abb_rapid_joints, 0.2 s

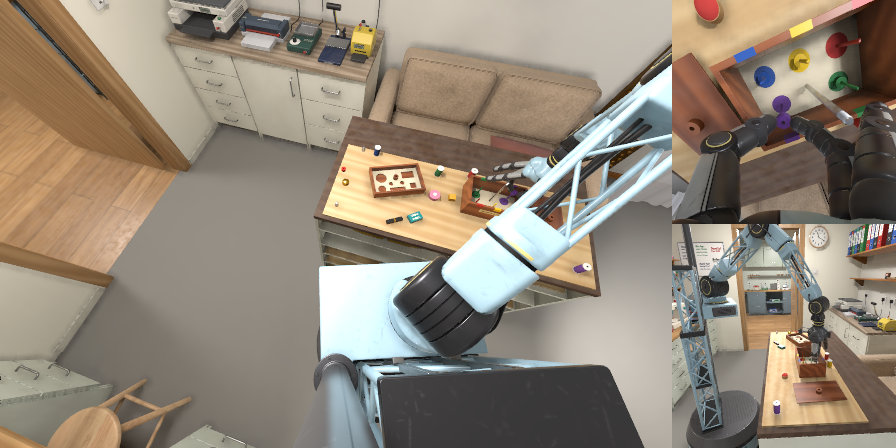R joints 53 50 2 96 5 35 -100, 512 -535 112, 5 5 -100, 70 71 7, 17, tips 0 -22 176, 30 111 168, 0 18 178, -30 111 168. Torso joints 662. Camera 2 200 951, 43 -2 -90, -5 -100 0
MoveAbsJ [52.6,50.3,1.7,95.9,4.6,34.5,-100.4], vmax, fine, tool0;
g_MoveTo 16.8;
Set_thumb [0.0,-21.8,175.9];
Set_index [30.3,110.7,168.3];
Set_middle [0.0,18.3,177.7];
Set_ring [-30.3,110.7,167.6];
Set_torso [662.0];

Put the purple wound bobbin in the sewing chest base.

MoveAbsJ [52.6,50.8,1.8,95.8,4.5,34.1,-100.4], vmax, fine, tool0;
g_MoveTo 2.4;
Set_thumb [0.0,-18.4,175.0];
Set_index [30.3,116.0,164.0];
Set_middle [0.0,14.3,176.4];
Set_ring [-30.3,110.4,167.9];
